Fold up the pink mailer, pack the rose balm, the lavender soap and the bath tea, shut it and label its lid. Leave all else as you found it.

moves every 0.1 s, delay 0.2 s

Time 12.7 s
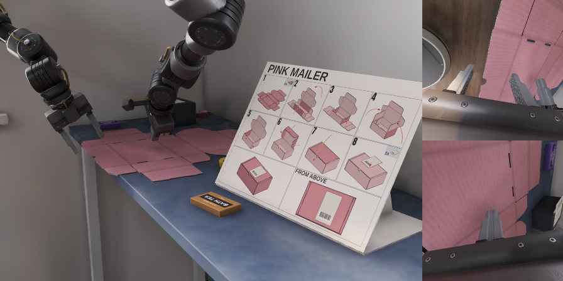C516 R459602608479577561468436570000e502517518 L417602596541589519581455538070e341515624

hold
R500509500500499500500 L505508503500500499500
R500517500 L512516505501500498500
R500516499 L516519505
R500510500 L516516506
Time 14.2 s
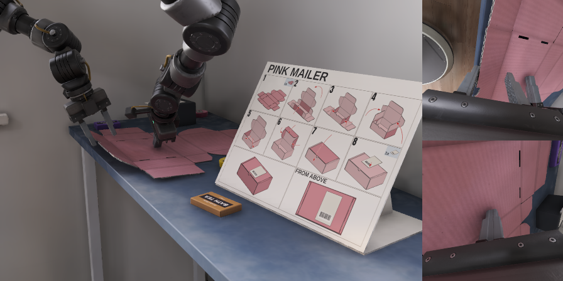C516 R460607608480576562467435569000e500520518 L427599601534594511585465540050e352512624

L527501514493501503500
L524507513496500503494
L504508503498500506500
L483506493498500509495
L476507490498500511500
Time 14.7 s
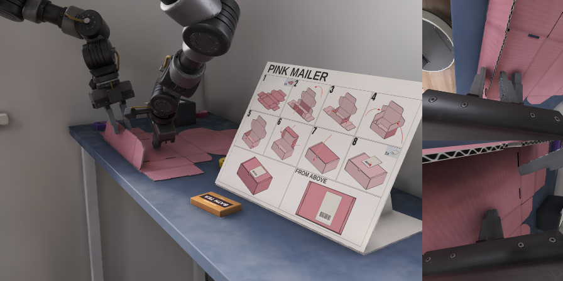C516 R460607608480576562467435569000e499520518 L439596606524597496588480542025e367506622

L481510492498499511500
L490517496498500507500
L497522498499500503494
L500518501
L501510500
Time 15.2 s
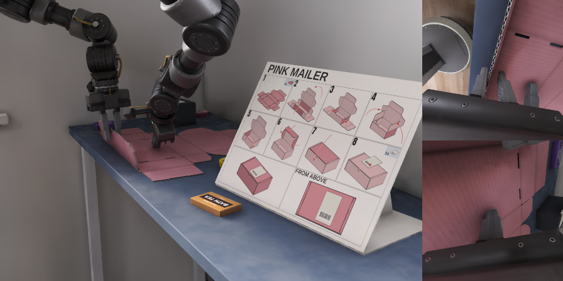C516 R460607608479576562467435569000e499520518 L431601603508599492590496543020e371507618

L500504501
hold
L500500501
L500500501500500500493
L500500501500500500493
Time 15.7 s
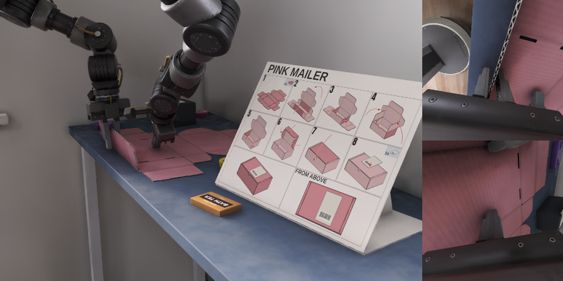C516 R460607608479576562467435569000e499520518 L431606603508599492590496543014e372510616

L500500501500500500493
hold
L498501500500500501495
hold
hold
hold
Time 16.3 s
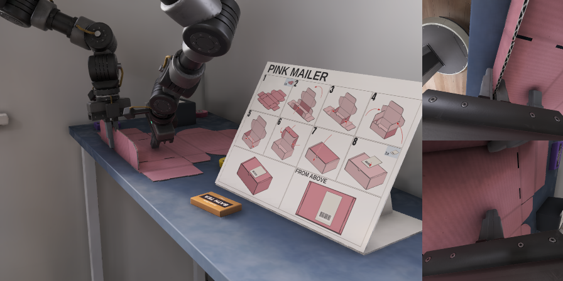C516 R459607608478576561467435569000e499520518 L432606603509599492590495543003e372510616

R506484490e515489491
R512466480e530478481 L498501499
R514462472500497497500e533475476 L498500495500497501500
R513472466500493494500e529477475 L497499490500495501500
R512480458500489492500 L496498489500494501500
R511486452499486490500 L496499489500495500500
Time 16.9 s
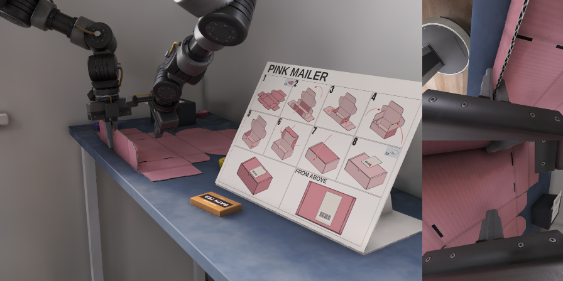C516 R463597601479577561465436569000e509513512 L432606602508599492590496544003e372510616

R508490447499485489500 L496500489500495500500
R505491445500485489500 L496500488500494500500
R501493444500485489500e515485465 L497500489500494501500
R497494447500485489500e511487469 L497500489500495501500
R490496452499485489500e507492474 L496501489499495501500
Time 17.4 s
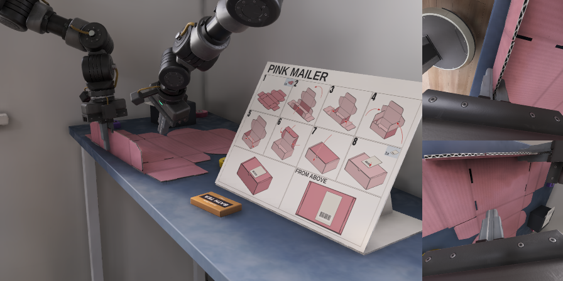C516 R468589579479580556442444559000e521504494 L430606597509599493585496552003e369512616

R483499458499486489500e502500480 L496502489500494500500
R473507468501491491500e494514487 L496503490500494500500
R467517477502496493500 L496503491500495500500
R471528490503500495500 L497503494499497501500
R482534501503502496500
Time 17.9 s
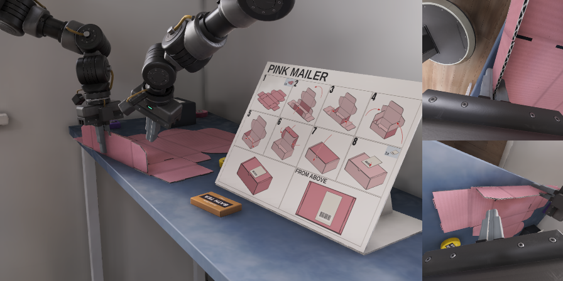C516 R461588552483584551418459540000e523503482 L428606591510599494578496562003e368515615

R501524509501501497500
R517508515500500498500 L500503499
R523499521499500498500
R519499524498501497500e505491522
R511499529498501496500e500495529
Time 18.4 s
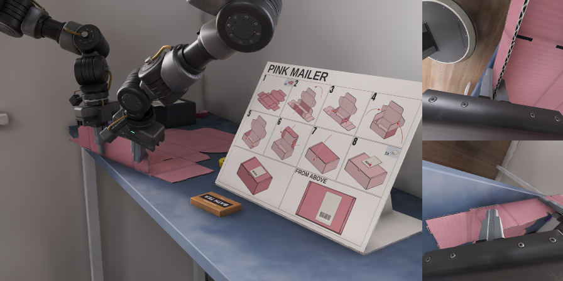C516 R456600552489584554415464539000e516514482 L428606589510599494577496564003e367516614

R501499531498500496500e495499532
R492499529498500496500e491503533
R485499526498500496500e487506534
R479500521499500496500e485509531
R477499517
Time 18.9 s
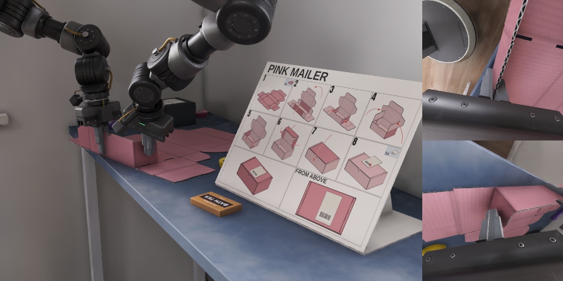C516 R460599566494586551413470540000e515512497 L428606589510599494576496565003e368516614

R484500510
R493500504499500500500
hold
hold
hold
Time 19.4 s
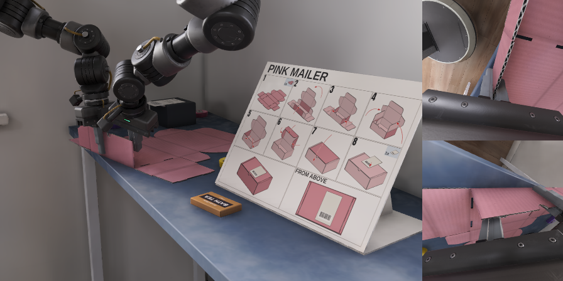C516 R451599573497587550412474541000e509516507 L428606589510599494576496564003e368516614

hold
R514489493
R526477487500501501500 L499501498
R526464486497504503500e525469489 L492492491495500500500
R518457488494507506500e520464505 L485481482491500499500
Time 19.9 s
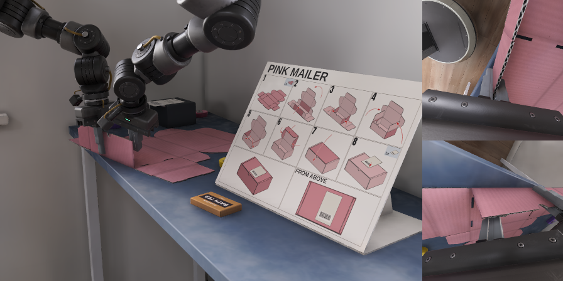C516 R453598572497587549412474541000e511515506 L428606589510599494576496564003e368516614

R512452491492509507500e517460515 L482474479488500498500
R510455491491510507500e514461515 L480473480487500498500
R516468488491508507500e514466502 L481473480488500498500
R524485484492506507500 L482474478488500498500
R536498478493503507500 L484473477488500498500
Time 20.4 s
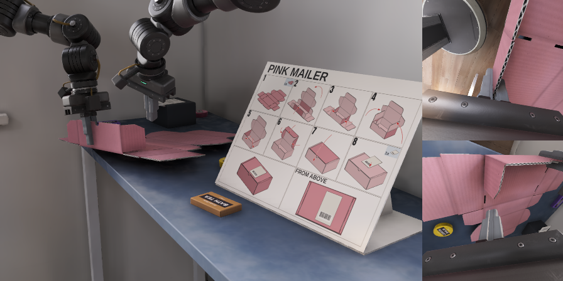C516 R463576566494591542421470553000e521497506 L421597581512597480576504565003e359515619

R543503476495501506500 L485475479489500499500e480496509
R538506480495500506500 L490484487493500499500e488496506
R526510487496499505500
R509522495497499503500
R496532501499500501500
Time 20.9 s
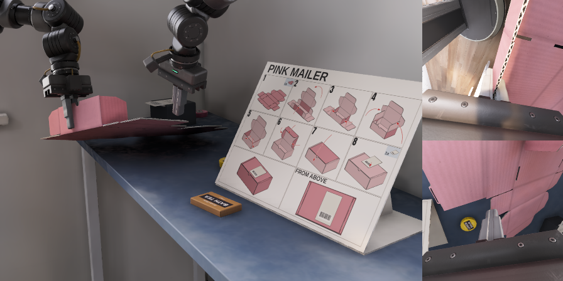C516 R481574556485594531428468561000e528487489 L413584571515592464576512563003e348514623

R489528506 L500501500499500500500
R489519509 L500502499
R491516506501499500500 L500510496504500501500
R495519501502497500500 L501520493509500502500
R498520499502496500500e496509500 L502525491511500502500
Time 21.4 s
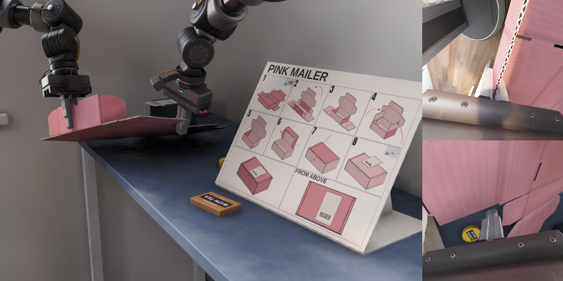C516 R480586557482594529428468561000e526494491 L413585571516592463576512563003e348514623

R498519500502496500500 L503526491511500502500
R495517503502496501500 L502526493511500502500
R491516506501496501500 L501527495510501501500
R489513510501497501500 L501527497510501501500
R487510513500497502500 L501525497509501501500
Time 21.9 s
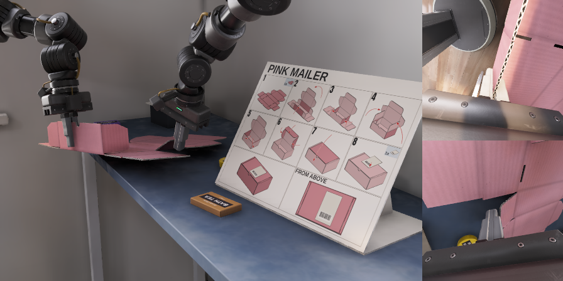C516 R479596557480593530425466556000e523500491 L413597568512598481575504566003e356520616

R484502518497497502500 L500516497505501501500
R480495523494497503500
R478497526493497504500 L499501500500501500500
R479506526493497506500e484503541
R483515522493496507500e481507537
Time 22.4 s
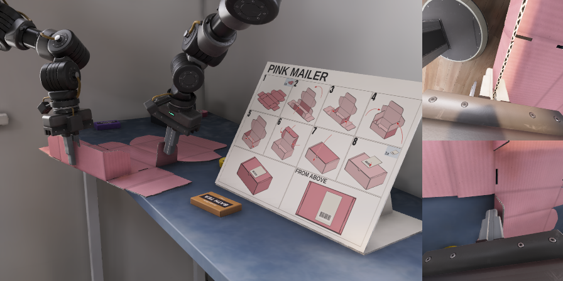C516 R471599565475593526423465553000e519504502 L414607566510599494575497566003e361524610

R487518515493496508510e480509531
R495496504492498509509
R503471496492500509519
R508465492492501510500
R510473490491500511530
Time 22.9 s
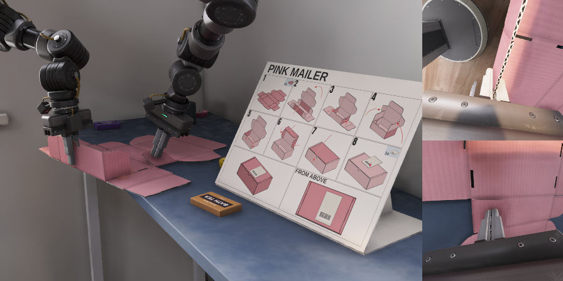C516 R463602574461592511424462553008e511506518 L413607567510599494575496566003e361524610

R514482492490500511500
R517488495490501512512
R515498493490501512500
R513506490490501511500
R511518487491500511500
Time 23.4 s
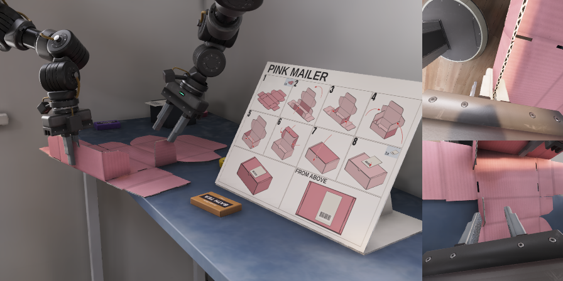C516 R468590570446584498432458560044e514498520 L413607566510599494576496565003e361524610

R510526487492500510500
R505519492495501505500
R502507498
hold
hold
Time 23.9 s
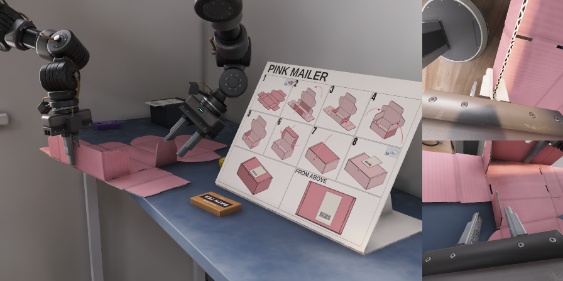C516 R474597565431571486442456568045e503504531 L413607567510599494576496565003e361524610

R493507499500500500485
R487514498
R489511498
R496504499
hold
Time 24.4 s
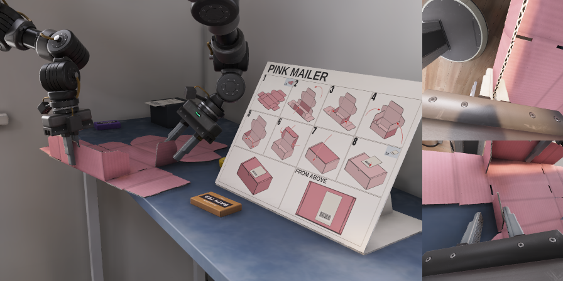C516 R472601564431571486442456568032e501506531 L413607567510599494576496565003e361524610

R500500500500500500470
hold
R500500500
hold
R500500499501499499500
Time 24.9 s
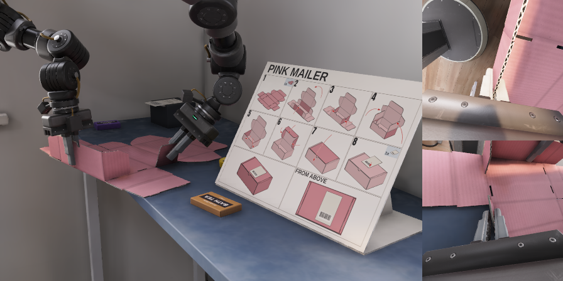C516 R471602564431571486442456569009e500507531 L413607567510599494576496565003e361524610

R499499497505499494500
R497498496510500488500e534494457
R496496495512500485500
R496495495512500484500 L500500500
R495492497510500483500 L500496501
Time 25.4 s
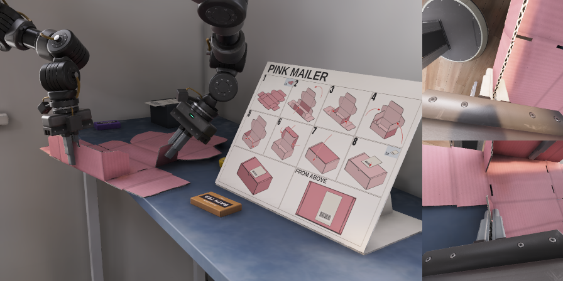C516 R470601563437577491438457565002e508506522 L413607567510599494576496565003e361524610

R495487499509501482500 L501491503
R500485508508500481500 L506488508500498500500e509487509
R505486518508499482500 L511488514500496500500e512480513
R509491528506498482500 L515493521499494500500e509483511
R512496534506499482500 L519497526499494500500
